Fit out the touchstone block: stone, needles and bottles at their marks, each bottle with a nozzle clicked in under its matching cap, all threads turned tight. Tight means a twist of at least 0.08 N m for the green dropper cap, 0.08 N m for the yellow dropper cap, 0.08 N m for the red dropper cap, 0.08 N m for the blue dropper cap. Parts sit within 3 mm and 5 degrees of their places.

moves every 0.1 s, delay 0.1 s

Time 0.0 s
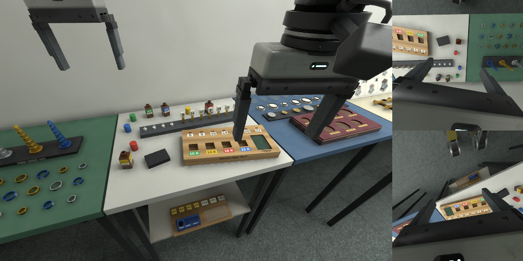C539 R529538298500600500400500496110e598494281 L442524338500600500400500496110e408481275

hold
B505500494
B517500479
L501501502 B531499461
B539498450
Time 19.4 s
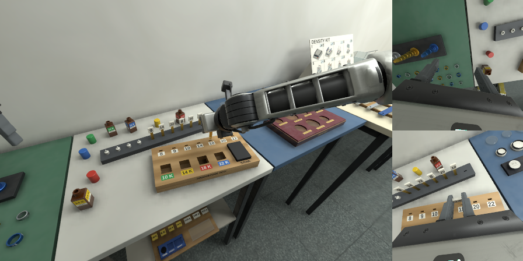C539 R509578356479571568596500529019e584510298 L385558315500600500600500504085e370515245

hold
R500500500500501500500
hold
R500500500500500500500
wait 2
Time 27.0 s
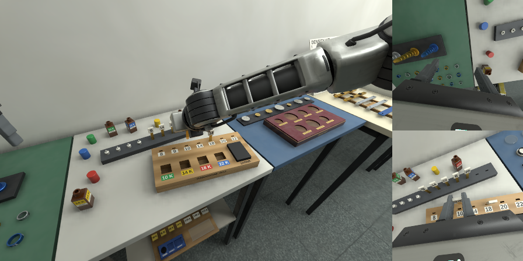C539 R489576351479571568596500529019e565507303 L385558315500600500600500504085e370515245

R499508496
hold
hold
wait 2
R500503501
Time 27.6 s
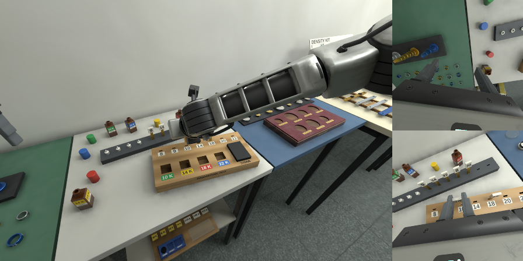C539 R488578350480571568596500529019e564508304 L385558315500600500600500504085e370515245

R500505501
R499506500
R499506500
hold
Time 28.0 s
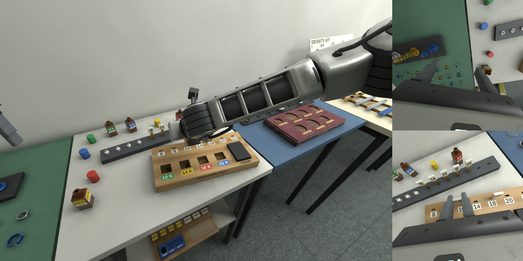C539 R488580350480571567596500529019e563510304 L385558315500600500600500504085e370515245

hold
hold
hold
hold
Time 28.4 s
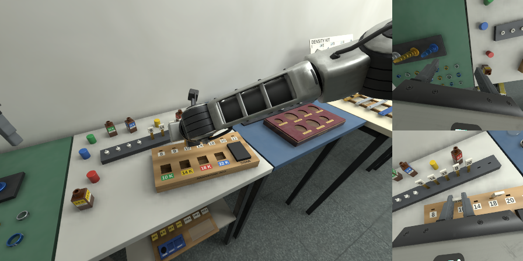C539 R488581350480571568596500529019e563510304 L385558315500600500600500504085e370515245

R501501500
R500507500
R500513500
R500510500
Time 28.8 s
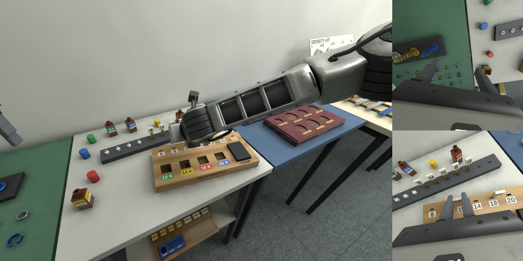C539 R488584350480571567596500529019e563512305 L385558315500600500600500504085e370515245

hold
hold
R500500500500500500510
R500500500500500500508
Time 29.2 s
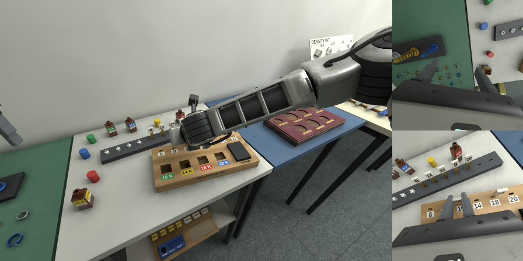C539 R488584350480571568596500529029e563512305 L385558315500600500600500504085e370515245

hold
hold
hold
hold
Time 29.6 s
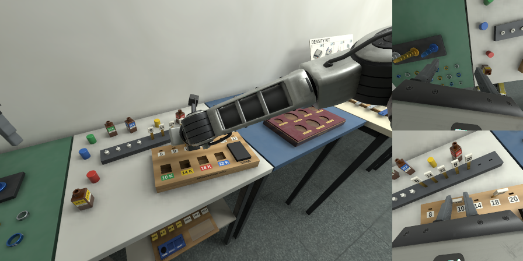C539 R488584350480571568596500529027e563512305 L385558315500600500600500504085e370515245

hold
hold
hold
R500500500500500500489
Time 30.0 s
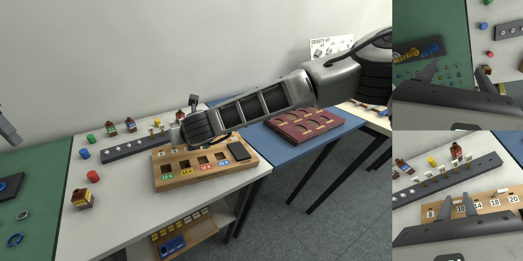C539 R488584350480571568596500529027e563512305 L385558315500600500600500504085e370515245

hold
hold
R500501501498500500500
R500501502496500499496
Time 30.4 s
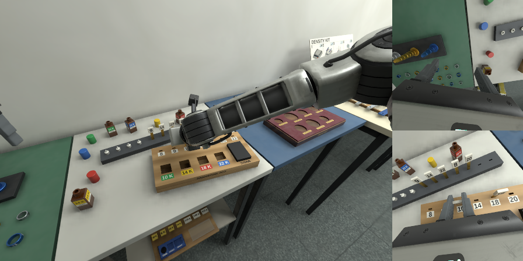C539 R488584350480572567596500529019e563512305 L385558315500600500600500504085e370515245

R500501502495500498500e496494499
R499501502495500498500
hold
R500501500499500500500
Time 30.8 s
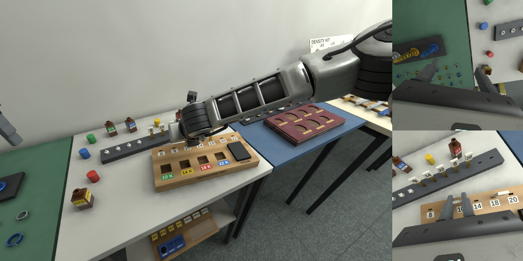C539 R488584351482576562596500528019e562510305 L385558315500600500600500504085e370515245

hold
hold
R500500500500500500510
R500500500500500500508
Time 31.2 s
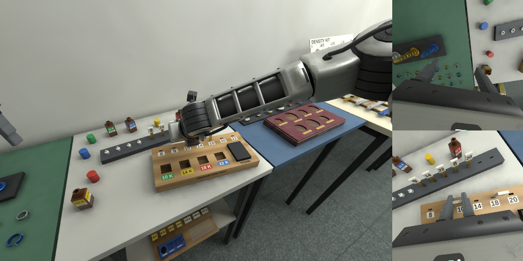C539 R488585351481576562596500528029e562510305 L385558315500600500600500504085e370515245

R500500500
hold
hold
hold
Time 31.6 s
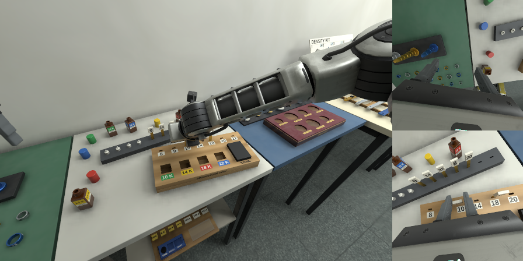C539 R488585351481576562596500528027e562510305 L385558315500600500600500504085e370515245

hold
hold
hold
hold
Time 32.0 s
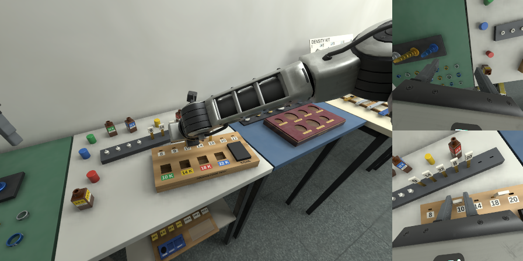C539 R488585351481576562596500528027e562510305 L385558315500600500600500504085e370515245

hold
hold
hold
hold
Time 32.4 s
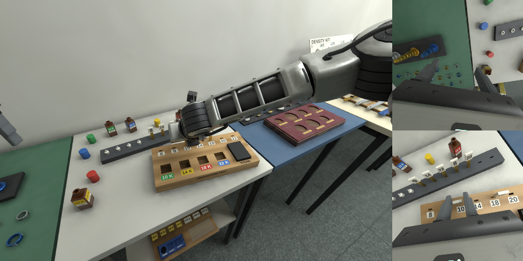C539 R488585351481576562596500528027e562510305 L385558315500600500600500504085e370515245

hold
hold
hold
hold
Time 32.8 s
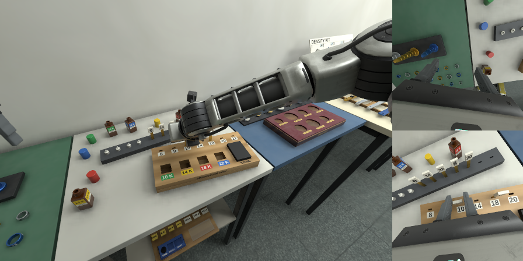C539 R488585351481576562596500528027e562510305 L385558315500600500600500504085e370515245

hold
R500491500
R500481500
R499472502
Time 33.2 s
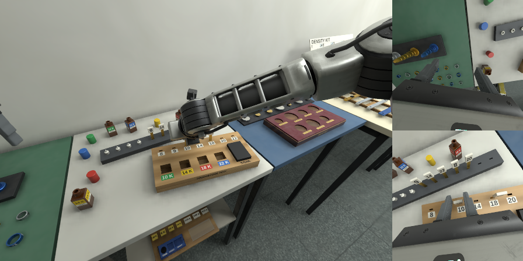C539 R488581351481576562596500528027e563508304 L385558315500600500600500504085e370515245

R495468506500498500500e501481494
R487478519502495501500
R478492532504492501500
R474501538504490501500
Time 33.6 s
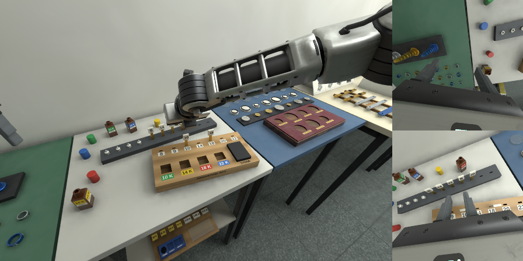C539 R482572359476574563594500535027e560506304 L385558315500600500600500504085e370515245

R474503537504490502500
R481507527503492502500
R489512516502495501500
R494514507
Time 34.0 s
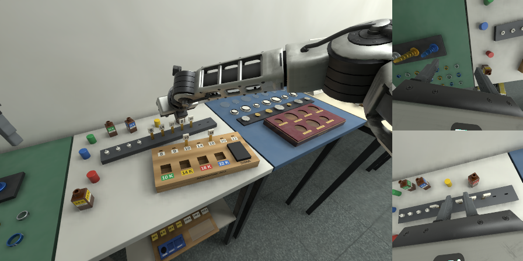C539 R474575371468571562589500546027e553513306 L385558315500600500600500504085e370515245

R498514502e495506501
R500509500
R500503500
hold
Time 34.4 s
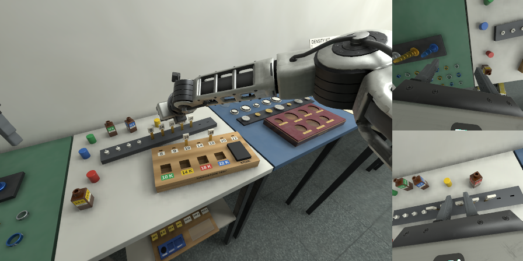C539 R473578372467571562589500546027e552515306 L385558315500600500600500504085e370515245

hold
hold
R500509500
R500517500
R500520500
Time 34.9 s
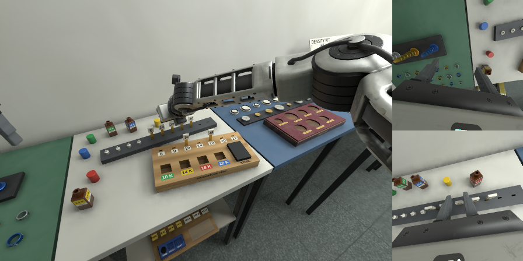C539 R473582371467571562589500546027e551517307 L385558315500600500600500504085e370515245

R500517500
R500510500
hold
hold
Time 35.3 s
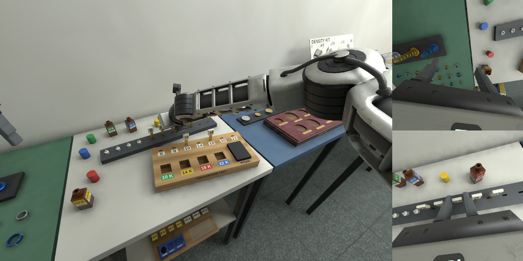C539 R473587372467571562589500546027e551520307 L385558315500600500600500504085e370515245

R500500499501500500489
hold
hold
hold
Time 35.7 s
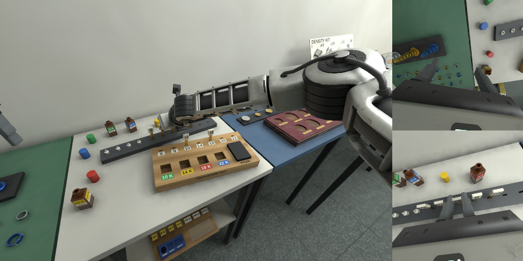C539 R473587371467570563589500546019e551520307 L385558315500600500600500504085e370515245

hold
R500500501499500500496
hold
R500500500500500500500
hold
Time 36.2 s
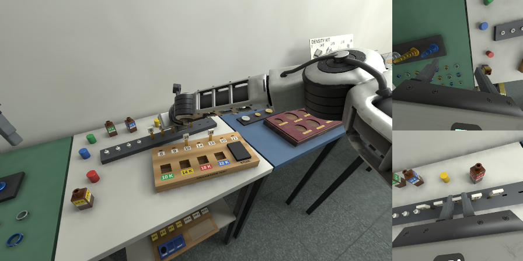C539 R473587371467571563589500546019e551520307 L385558315500600500600500504085e370515245

hold
R500490500
R501480500
R505472499500501500500e507480497
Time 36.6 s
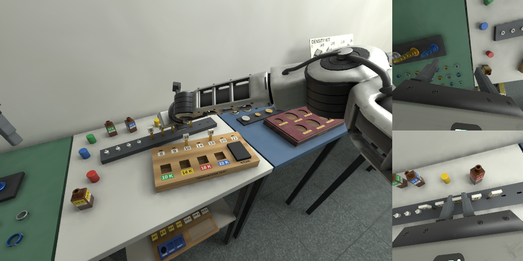C539 R474582371467571563589500546019e552518307 L385558315500600500600500504085e370515245

R513470498e513477496
R527479496500503500500
R540492494500504500500
R547499493500504500500
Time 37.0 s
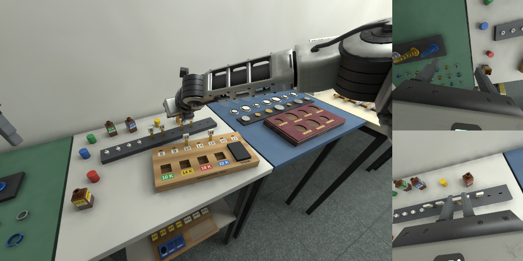C539 R485574370470570564591500542019e562510305 L385558315500600500600500504085e370515245

R550501492500505500500e541494490
R551502492499505500500e541494487
R550502492499505500500e540496485
R551503492500505500500e539499483
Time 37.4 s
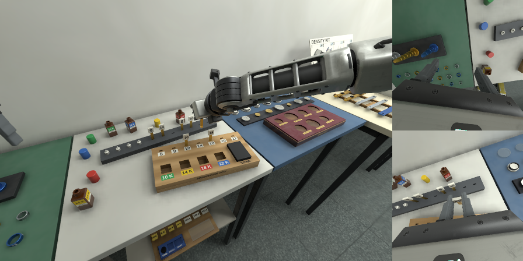C539 R507574366474571566593501536019e581508299 L385558315500600500600500504085e370515245

R550502493500505500500e538501481
R546503493500504499500e534502481
R540504494500504499500e528502482
R526507496
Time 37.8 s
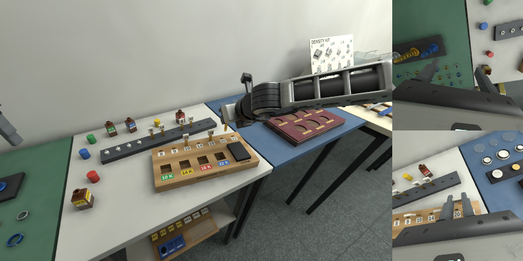C539 R527576363479570568596500530019e596509291 L385558315500600500600500504085e370515245

R511510498
R503508499
hold
hold
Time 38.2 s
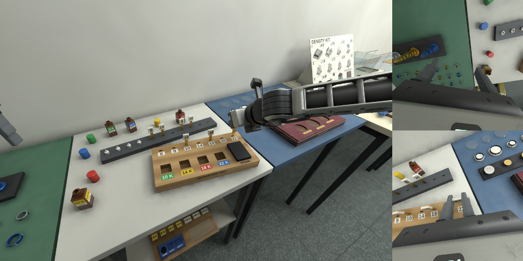C539 R530578362480571568596500529019e598511290 L385558315500600500600500504085e370515245

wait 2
R500501501
R500502501
R499505501
R499506500
R500504500
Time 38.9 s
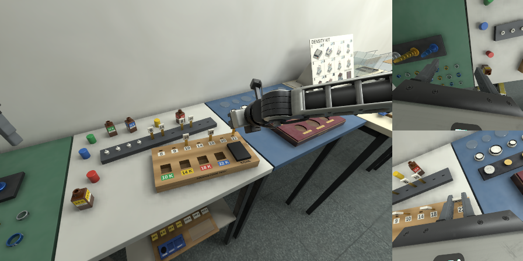C539 R530580363480571568596500529019e597512290 L385558315500600500600500504085e370515245

hold
hold
hold
hold
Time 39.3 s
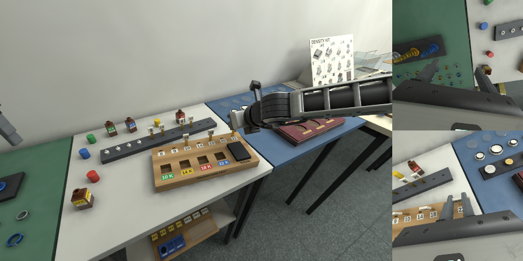C539 R530580363480570568596500529019e598512290 L385558315500600500600500504085e370515245

hold
hold
hold
R500498500
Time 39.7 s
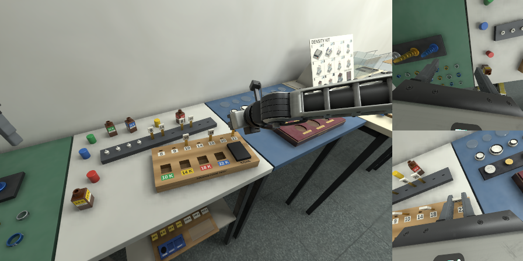C539 R530580363480570568596500529019e598512290 L385558315500600500600500504085e370515245

R500496500
R500496500
hold
hold
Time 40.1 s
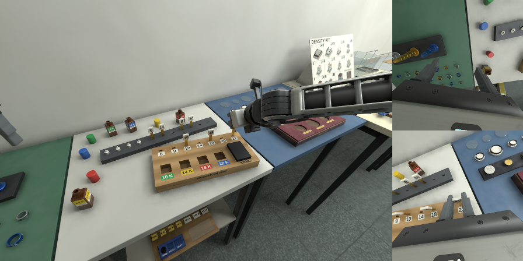C539 R530579363480571568596500529019e598511290 L385558315500600500600500504085e370515245

hold
hold
hold
R501501499
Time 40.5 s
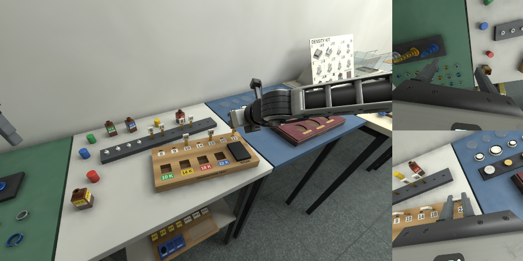C539 R530579363480571568596500529019e598511290 L385558315500600500600500504085e370515245

R501503499
R500505500
R500504500
hold
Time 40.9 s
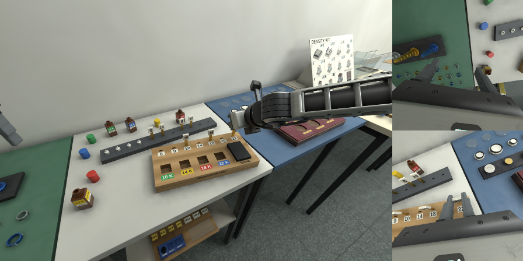C539 R530580363480571568596500529019e598512290 L385558315500600500600500504085e370515245

hold
hold
R500504500
R500508500
R499509500
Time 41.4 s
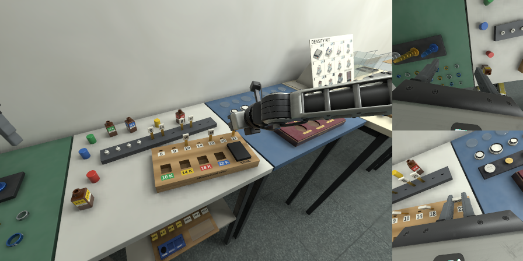C539 R531581362480571568596500529019e598514291 L385558315500600500600500504085e370515245

R499507500
R500504500
Re498497501
hold
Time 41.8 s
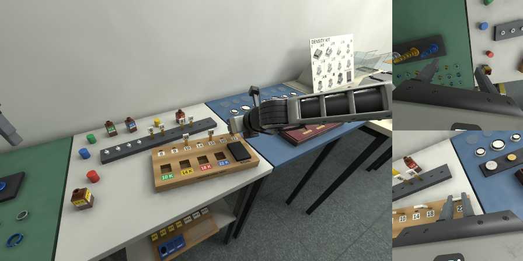C539 R530584362480571568596500529019e597514291 L385558315500600500600500504085e370515245

R500500500500500500510
R500500500500500500508
hold
hold
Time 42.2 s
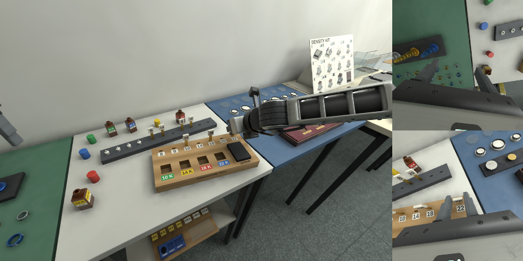C539 R530584362480571568596500529027e597514291 L385558315500600500600500504085e370515245

hold
hold
hold
hold
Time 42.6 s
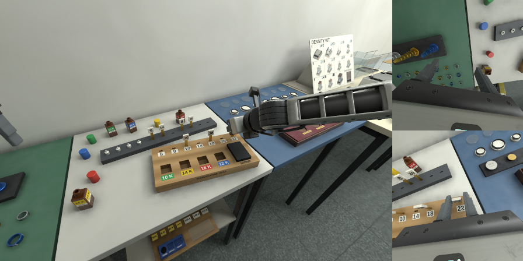C539 R530584362480571568596500529027e597514291 L385558315500600500600500504085e370515245

hold
hold
hold
hold
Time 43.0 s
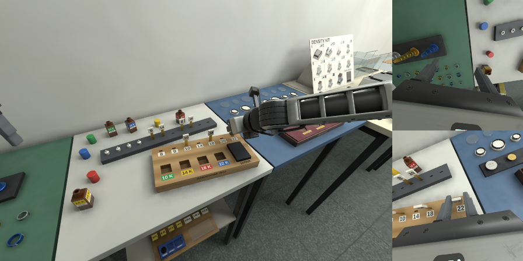C539 R530584362480571568596500529027e597514291 L385558315500600500600500504085e370515245

hold
R500491500
R500481501
R499470501
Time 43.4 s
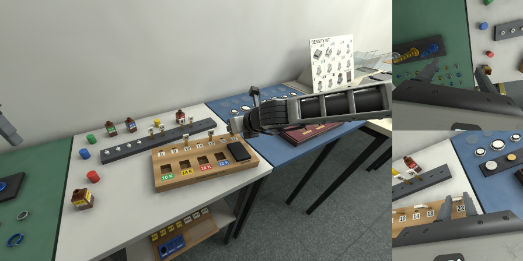C539 R530582363480571568596500529027e598512290 L385558315500600500600500504085e370515245

R496465502
R486471506499498500500e489481501
R474483512500497500500e479486510
R464495517500495500500e471496518
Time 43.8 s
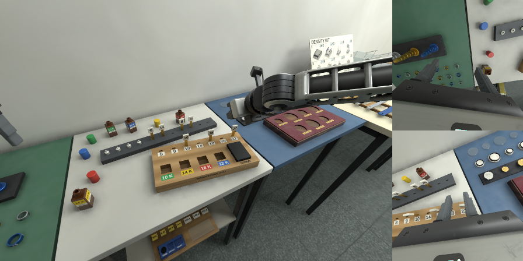C539 R526569365478571567595500531027e593505291 L385558315500600500600500504085e370515245

R458503520500494500500e465503522
R456506521500494500500e462505521
R456507520500494500500e462508519
R457506519500494500500e462510516
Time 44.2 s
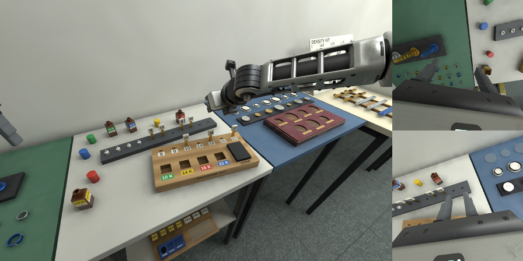C539 R508570373473571565592500539027e577507300 L385558315500600500600500504085e370515245

R461507518501494500500e464513514
R471510514501496500500e472513510
R482513508500498501500e482510506
R492515504e491510504
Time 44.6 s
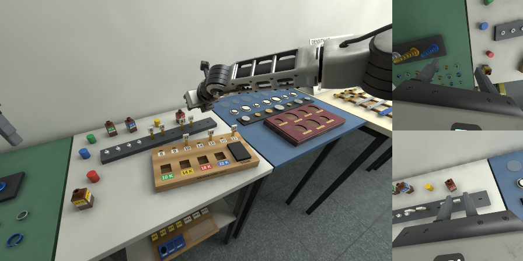C539 R493574380468571563589500545027e564512305 L385558315500600500600500504085e370515245

R497513502501499500500
R500508501
R501503500
hold
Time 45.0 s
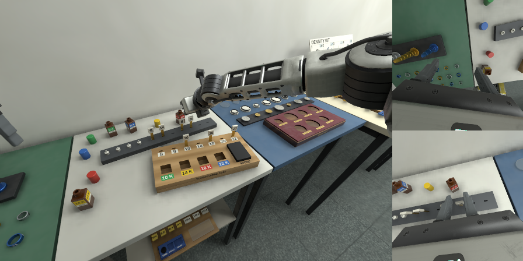C539 R491579381467571563589500546027e563514305 L385558315500600500600500504085e370515245

R500500500
hold
hold
hold
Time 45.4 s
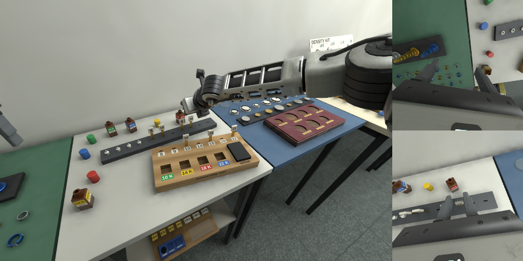C539 R491579381467571563589500546027e563515305 L385558315500600500600500504085e370515245

hold
hold
R500509500
R500518500
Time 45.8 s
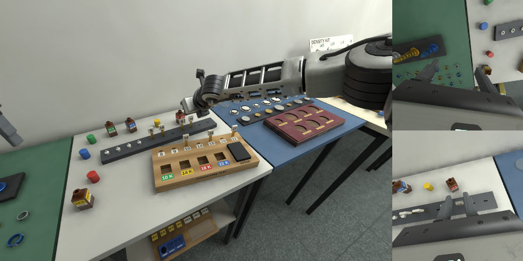C539 R491579381467570563589500546027e563515306 L385558315500600500600500504085e370515245

R499520500
R499517500
R500510499
hold
